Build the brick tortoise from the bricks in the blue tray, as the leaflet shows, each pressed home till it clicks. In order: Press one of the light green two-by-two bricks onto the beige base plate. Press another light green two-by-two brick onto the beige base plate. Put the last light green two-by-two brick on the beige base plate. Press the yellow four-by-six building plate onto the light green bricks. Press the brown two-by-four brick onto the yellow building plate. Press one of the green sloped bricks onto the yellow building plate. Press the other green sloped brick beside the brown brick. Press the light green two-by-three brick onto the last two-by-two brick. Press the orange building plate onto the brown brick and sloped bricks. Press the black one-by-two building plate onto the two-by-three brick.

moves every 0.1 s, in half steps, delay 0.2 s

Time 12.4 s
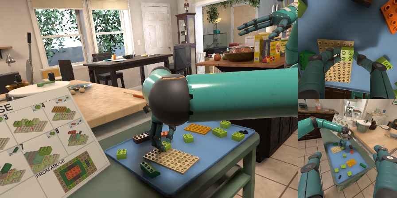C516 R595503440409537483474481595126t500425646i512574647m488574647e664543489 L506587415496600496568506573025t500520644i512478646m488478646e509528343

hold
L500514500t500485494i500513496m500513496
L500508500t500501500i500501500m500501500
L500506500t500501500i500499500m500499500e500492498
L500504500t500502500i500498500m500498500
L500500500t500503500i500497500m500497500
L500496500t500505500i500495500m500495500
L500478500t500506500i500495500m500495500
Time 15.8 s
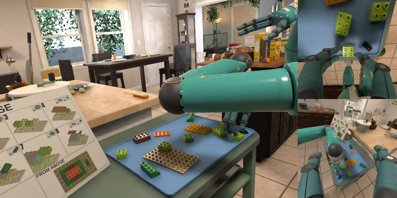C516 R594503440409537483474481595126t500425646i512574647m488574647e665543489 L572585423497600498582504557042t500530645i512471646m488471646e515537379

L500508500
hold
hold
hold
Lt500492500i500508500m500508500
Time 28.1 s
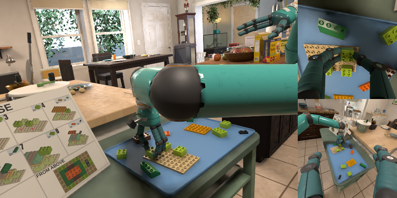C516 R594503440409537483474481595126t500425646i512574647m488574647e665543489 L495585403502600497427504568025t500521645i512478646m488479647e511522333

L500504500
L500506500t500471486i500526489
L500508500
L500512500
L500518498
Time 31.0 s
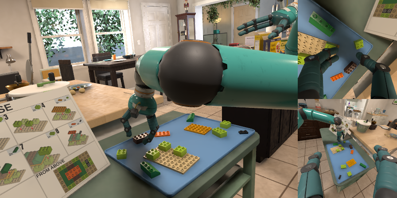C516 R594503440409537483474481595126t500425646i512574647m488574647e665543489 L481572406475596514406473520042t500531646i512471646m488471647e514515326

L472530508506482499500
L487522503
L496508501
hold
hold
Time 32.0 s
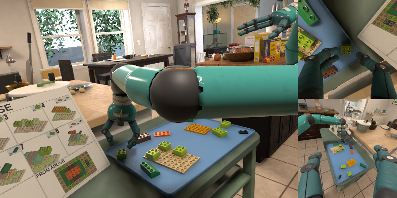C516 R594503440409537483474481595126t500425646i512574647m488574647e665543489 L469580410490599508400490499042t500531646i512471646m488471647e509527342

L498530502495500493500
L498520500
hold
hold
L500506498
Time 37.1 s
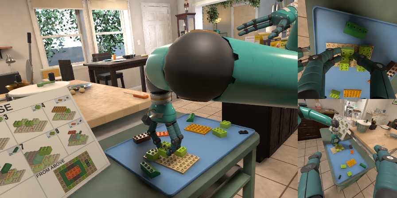C516 R594503440409537483474481595126t500425646i512574647m488574647e664543489 L507581393502600498426503568025t500521644i512478646m488479646e516512321

L500508500
L498506500
hold
hold
hold
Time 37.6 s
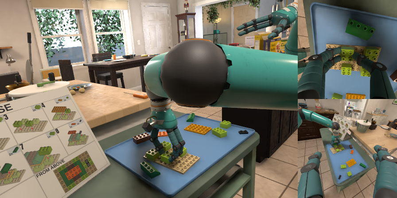C516 R594503440409537483474481595126t500425646i512574647m488574647e664543489 L507584393504600497427505568025t500521644i512478646m488479646e515513322

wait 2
L502504500500500502500
L502508500499500504500
L502510500
L500510500
L500512500
L500514500
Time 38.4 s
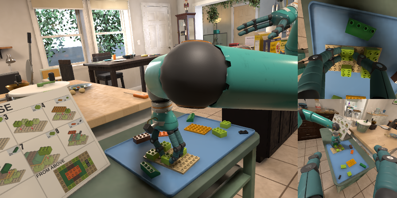C516 R594503440409537483474481595126t500425646i512574647m488574647e664543489 L507586393502600496426504568025t500521644i512478646m488479646e515514322

L500520500
L500522500t500472487i500525490
L500520500
Lt500471486i500523491m500524491
hold
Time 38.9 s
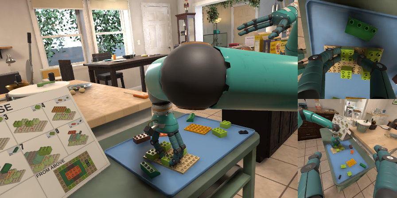C516 R595503440409537483474481595126t500425646i512574647m488574647e664543489 L507587393502600497426504568025t500521644i512479646m488479646e515514322

hold
L500514500t500485494i500512496m500513496
L500508500t500501500i500501500m500501500
L500506500t500502500i500499500m500499500
L500504500t500503500i500498500m500498500
L500500500t500503500i500497500m500497500
L500496500t500505500i500495500m500495500
L500482500t500506501m500495500
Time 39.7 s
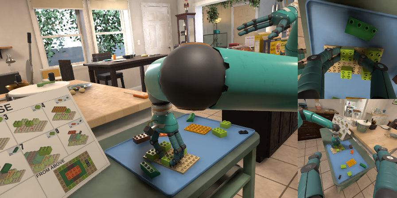C516 R594503440409537483474481595126t500425646i512574647m488574647e664543489 L507587393502600497426504568031t500524644i512476646m488476646e515514322

L503464503i500497501
L518450512507502506500
L535444526513502513500
L558456544520502521500
L575472556525504524500
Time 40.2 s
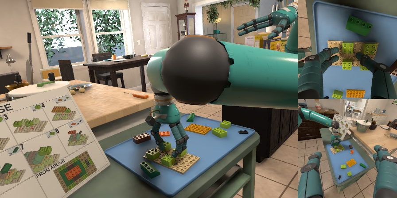C516 R594503440409537483474481595126t500425646i512574647m488574647e664543489 L511577396497600501427497568041t500530645i512471647m488471646e516511321

L582484562526504520500
L582490564525504516500e480526545
L582496564519506508500
L582498564512508501500
L579500565509506496500
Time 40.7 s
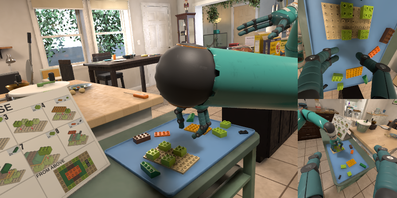C516 R594503440409537483474481595126t500425646i512574647m488574647e664543489 L531572413480595523433469567041t500530645i512471647m488471646e512517331

L579500565510506494500
L580500563506508491500
L580500563505508489500
L577502567501506486500e516530602
L577506567497506487500e524522604
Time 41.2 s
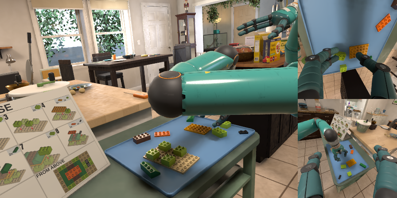C516 R594503440409537483474481595126t500425646i512574647m488574647e664543489 L553572431488594531435468569041t500530645i512471647m488471646e510530359

L574506564496506491500
L567510558497504493500
L544520541
L521526523
L508518512
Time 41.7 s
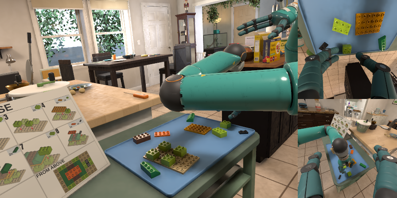C516 R594503441409537483474481595126t500425646i512574647m488574647e664543489 L571575447496596529436476573041t500530645i512471647m488471646e517536383

hold
L500502500
hold
L500502502496500499500
L497510512482502498500
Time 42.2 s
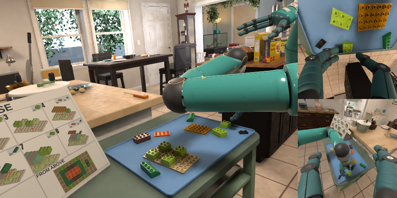C516 R594503440409537483474481595126t500425646i512574647m488574647e664543489 L572577448496596529436475572041t500530645i512471647m488471646e518537384

L497522524466502494500
L497532524459502493500
L498536518461502493500
L498536508476502497500
L500530502
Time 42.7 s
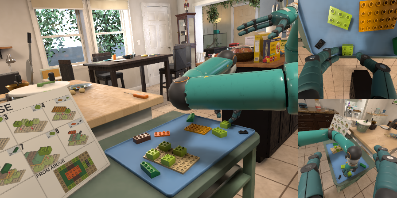C516 R594503441409537483474481595126t500425646i512574647m488574647e664543489 L571584452502600501436501577041t500530645i512471647m488471646e524539394

L500520500500500500500
L500510500500500500500
hold
hold
hold
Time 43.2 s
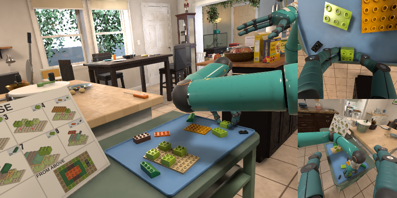C516 R594503440409537483474481595126t500425646i512574647m488574647e664543489 L571588453502600497437504577041t500530645i512471647m488471646e525541395

Lt500492500i500509500m500508500
Lt500489500i500512500m500511500
Lt500489500i500511500m500511500
Lt500497499i500503499m500502500
Lt500486494i500511495m500509496
Lt500475488i500520491m500518492
Lt500470485i500524490m500523491
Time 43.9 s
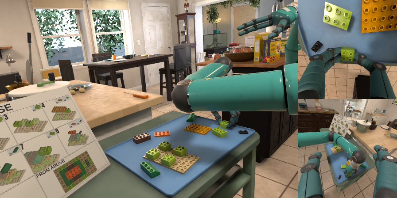C516 R594503440409537483474481595126t500425646i512574647m488574647e664543489 L571588453502600497437504577028t500523646i512478647m488478647e525541395

Lm500522492
L500492500i500524490m500523491
L500480500t500471486
L494466492504500501500
L481458475512498503500
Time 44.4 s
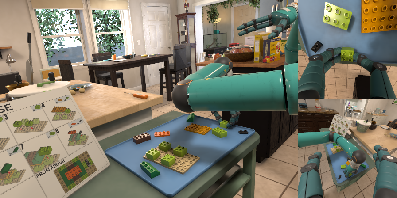C516 R594503440409537483474481595126t500425646i512574647m488574647e664543489 L571587453502600497437504577025t500521644i512479646m488479646e525540395

L463460455523498507500
L447472437534496512500
L437482424538496515500
L434488419537494519500
L434492419523494516500
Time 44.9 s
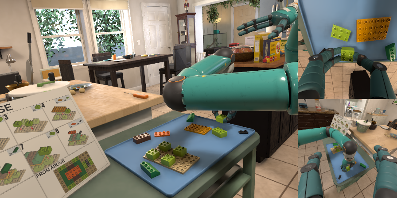C516 R594503440409537482474481595126t500425646i512574647m488574647e664543489 L562578442495598518435483574025t500521644i512479646m488479646e513535374

L433494423504494509500e483458383
L431496425489492502500e496450399
L431498427480492498500e501448404
L431498427475494492500e509452414
L429498426473494486500
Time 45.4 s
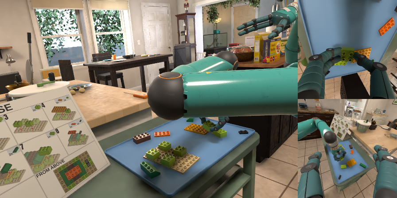C516 R594503440409537482474481595126t500425646i512574647m488574647e664543489 L544576421485595526433471568025t500521644i512479646m488479646e510524342

L429504426471494481500
L428502428475494482500
L436508432481496483500
L446514440486498489500
L462522459491498494500
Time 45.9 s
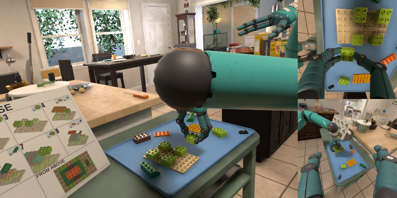C516 R594503440409537483474481595126t500425646i512574647m488574647e665543489 L525577400498600502427497569025t500521644i512479646m488479646e515513324

L481530483
L497528497
L500520500
L502510500
L500506500
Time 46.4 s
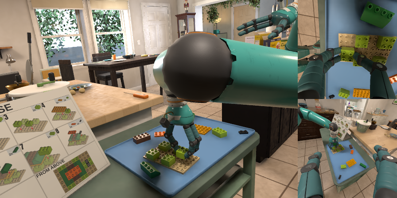C516 R594503440409537483474481595126t500425646i512574647m488574647e665543489 L519583393503600497427505568025t500521644i512479646m488479646e516511321

L500504500
hold
hold
L500502500
hold
L500500500
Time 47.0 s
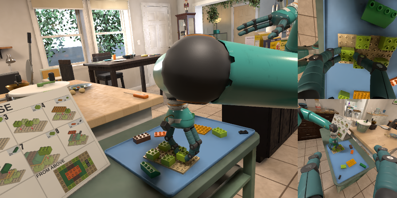C516 R594503440409537483474481595126t500425646i512574647m488574647e665543489 L519584393503600497427504568025t500521644i512479646m488479646e516512321

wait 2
L497502503500496498500
L495504505500494498500
L495506503500496500500
hold
L500502500
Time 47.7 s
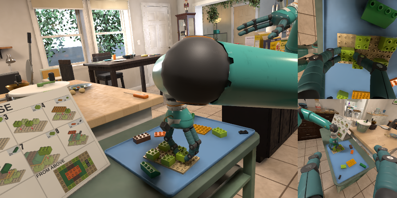C516 R594503440409537483474481595126t500425646i512574647m488574647e665543489 L518585393504600497425505566025t500521644i512479646m488479646e515513322

hold
L500502500
L500504500
L500506500
L500508498
L500510498
